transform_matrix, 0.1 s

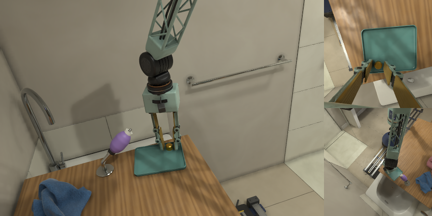R 840 407 32, 0 0 -100, 40 92 0, 43. Base. Camera 46 563 638, 86 -16 -48, -26 -96 -14
matrix: -0.916 0.401 -0.004 0.840 0.401 0.916 -0.001 0.407 0.003 -0.002 -1.000 0.032; gripper: 0.043
base: 0.000 0.000 0.000

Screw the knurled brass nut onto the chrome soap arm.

matrix: -0.916 0.401 -0.003 0.840 0.401 0.916 0.000 0.408 0.002 -0.001 -1.000 0.032; gripper: 0.003
